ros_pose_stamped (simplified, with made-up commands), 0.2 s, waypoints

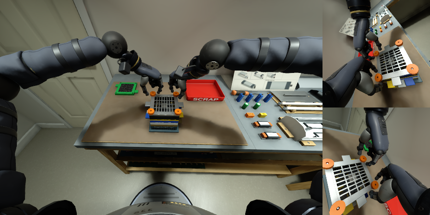R 498 -66 152, 0 0 -100, 81 58 0, 22, tips 15 21 124, 15 72 125, 6 44 74, -10 40 66, -21 39 59. L 503 37 153, 0 0 -100, -26 97 0, 21, tips 14 -21 124, 15 -72 126, 7 -43 74, -10 -40 66, -21 -39 60. Base. Head 0 48. Camera 129 0 466, 67 0 -74, 0 -100 0
right_pose: {position: {x: 0.4982, y: -0.0663, z: 0.1523}, orientation: {x: 0.458, y: 0.889, z: 0.000, w: 0.001}}
right_gripper: {position: 0.0216}
right_thumb: {thumb_x: 0.0152, thumb_y: 0.0212, thumb_z: 0.1241}
right_index: {index_x: 0.0150, index_y: 0.0721, index_z: 0.1251}
right_middle: {middle_x: 0.0065, middle_y: 0.0435, middle_z: 0.0742}
right_ring: {ring_x: -0.0098, ring_y: 0.0402, ring_z: 0.0659}
right_little: {little_x: -0.0211, little_y: 0.0389, little_z: 0.0591}
left_pose: {position: {x: 0.5025, y: 0.0368, z: 0.1535}, orientation: {x: 0.131, y: -0.991, z: -0.001, w: 0.001}}
left_gripper: {position: 0.0215}
left_thumb: {thumb_x: 0.0144, thumb_y: -0.0214, thumb_z: 0.1241}
left_index: {index_x: 0.0151, index_y: -0.0724, index_z: 0.1256}
left_middle: {middle_x: 0.0065, middle_y: -0.0434, middle_z: 0.0744}
left_ring: {ring_x: -0.0097, ring_y: -0.0405, ring_z: 0.0658}
left_little: {little_x: -0.0213, little_y: -0.0394, little_z: 0.0597}
base: {forward: 0.0000, left: 0.0000, turn_left: 0.000}
head: {pan: -0.002, tilt: 0.837}

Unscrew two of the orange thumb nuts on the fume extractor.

right_pose: {position: {x: 0.4984, y: -0.0663, z: 0.1521}, orientation: {x: 0.629, y: 0.777, z: 0.000, w: 0.000}}
right_thumb: {thumb_x: 0.0150, thumb_y: 0.0213, thumb_z: 0.1241}
right_index: {index_x: 0.0155, index_y: 0.0713, index_z: 0.1250}
right_middle: {middle_x: 0.0064, middle_y: 0.0437, middle_z: 0.0744}
right_ring: {ring_x: -0.0099, ring_y: 0.0404, ring_z: 0.0654}
right_little: {little_x: -0.0210, little_y: 0.0397, little_z: 0.0584}
left_pose: {position: {x: 0.5027, y: 0.0369, z: 0.1523}, orientation: {x: -0.074, y: -0.997, z: -0.001, w: 0.001}}
left_gripper: {position: 0.0218}
left_thumb: {thumb_x: 0.0145, thumb_y: -0.0213, thumb_z: 0.1241}
left_index: {index_x: 0.0150, index_y: -0.0722, index_z: 0.1256}
left_middle: {middle_x: 0.0065, middle_y: -0.0435, middle_z: 0.0746}
left_ring: {ring_x: -0.0097, ring_y: -0.0405, ring_z: 0.0660}
left_little: {little_x: -0.0207, little_y: -0.0391, little_z: 0.0593}
base: {forward: 0.0000, left: 0.0000, turn_left: 0.001}
